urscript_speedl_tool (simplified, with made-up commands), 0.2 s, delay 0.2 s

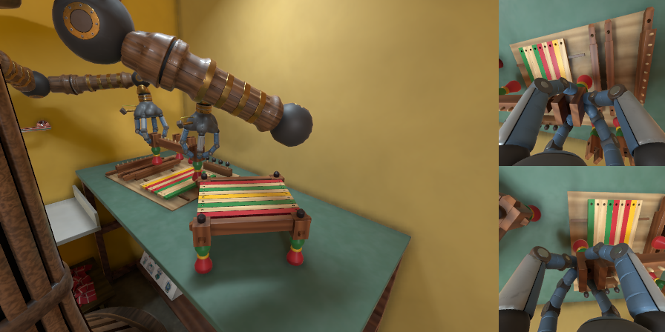R -194 326 948, -14 99 9, -15 -11 98, 33, tips 0 -23 171, 32 -11 176, -8 30 175, -20 -5 171. L -455 326 1138, 14 98 -16, -99 14 -2, 25, tips 0 15 171, 31 8 175, -11 -30 174, -11 5 170. Base. Camera 517, 1 37 93, 100 -3 0

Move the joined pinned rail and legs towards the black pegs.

right: speedl(in_tool([0.015, 0.018, 0.004, 0.00, 0.00, 0.00]), a=5)
right: rq_move(231)
right: set_thumb([0.000, 0.000, 0.000])
right: set_index([0.000, 0.000, 0.000])
right: set_middle([0.000, 0.000, 0.000])
right: set_ring([0.000, 0.000, 0.000])
left: speedl(in_tool([0.015, -0.018, 0.004, 0.00, 0.00, 0.00]), a=5)
left: rq_move(242)
left: set_thumb([0.000, 0.000, 0.000])
left: set_index([0.000, 0.000, 0.000])
left: set_middle([0.000, 0.000, 0.000])
left: set_ring([0.000, 0.000, 0.000])
set_base([0.000, 0.000, 0.00])
